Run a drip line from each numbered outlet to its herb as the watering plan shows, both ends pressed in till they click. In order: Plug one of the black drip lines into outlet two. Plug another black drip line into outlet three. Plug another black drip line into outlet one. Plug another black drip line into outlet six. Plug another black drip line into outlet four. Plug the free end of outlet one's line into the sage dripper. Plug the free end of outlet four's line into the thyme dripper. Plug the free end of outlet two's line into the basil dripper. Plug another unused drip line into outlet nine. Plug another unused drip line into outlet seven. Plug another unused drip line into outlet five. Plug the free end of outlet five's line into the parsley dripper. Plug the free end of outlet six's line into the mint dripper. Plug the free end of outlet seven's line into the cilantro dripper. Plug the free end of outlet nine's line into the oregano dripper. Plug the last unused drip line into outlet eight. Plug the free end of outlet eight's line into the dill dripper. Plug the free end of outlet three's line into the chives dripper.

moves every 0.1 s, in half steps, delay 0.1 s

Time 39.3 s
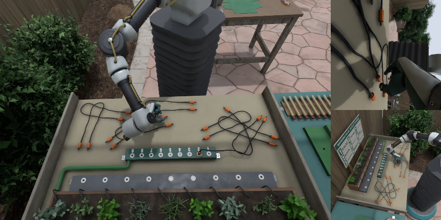C556 R487682366571567523468501595015t515526624i515568625m506543574r490540566l479539559e450595391

R503520505
R503512505i500495500
R503504503t500504500i500495500
R502500500i500495500
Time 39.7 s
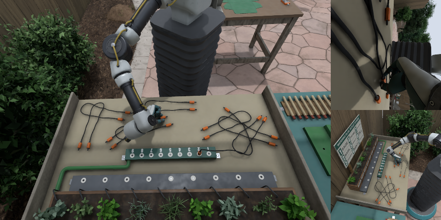C556 R488686366571566524468501595008t515530624i515563626m506543574r490540566l479539559e452601393

Rt500504500i501494500
Rt500504500i501493500
Rt500504500i501492499
Rt500501499i501494498
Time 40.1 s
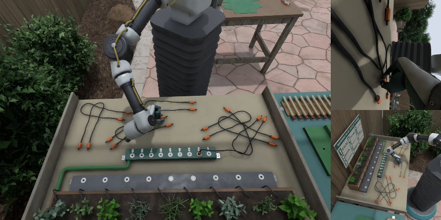C556 R487686366571567524468501595003t515534625i515561627m506543574r490540566l479539559e452602393

Rt501505498i502490497m500500498r500500499l500500499
Rt501509497i502488496m500500497r500500497l501500497
Rm500500497
R504496501t501510497i502486495m500500497r500500497
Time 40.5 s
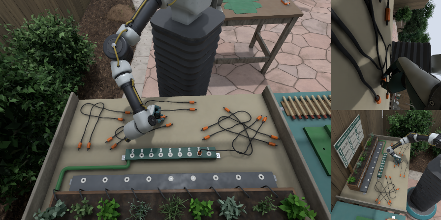C556 R487686366571566524468500595002t515534624i515560626m506543572r490540564l479539557e452602393

R504484501t501513496i503483494m500500497r500500497l501501497
R504468499498498502500t501514496i503483494m500500497
R504454491495492503500t501511497i502488496m500500497r500500497
R510452480489484506500t501507498i501493498m500500497r500501497l500500498
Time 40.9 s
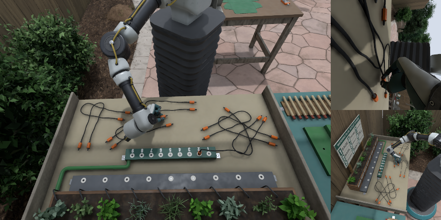C556 R488683366570567524467501594002t515534624i516558626m507544569r490540561l479540554e450598392

R518458465480472508500m500500497l500501498
R524466454473464511500m500500497
R526474446468460514500m500501498r500501499
R527478442464458517500
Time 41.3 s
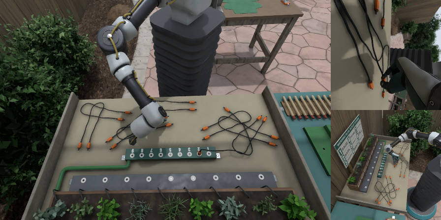C556 R491676358561575527448512585003t515533624i516559626m507544565r490541558l479541552e451590387

R528480445462458516500
R530480447462460516500t501509497i502491497r500501499l500501500
R530480447459462518500t501511497i502489497m500500499l500501499
R529478449457464518500t501512496i502488496
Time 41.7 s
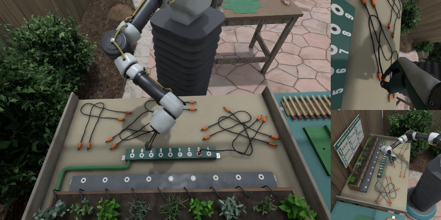C556 R495673346545587521425524562003t516534624i516559626m507545565r490542557l479541552e454594386

R531478451455466519500t501513496i502486495r499501499l500500499
R530478453455468519500t501514495i502484494m500500499
R532476456453470519500t501515495
R531474460454472517500
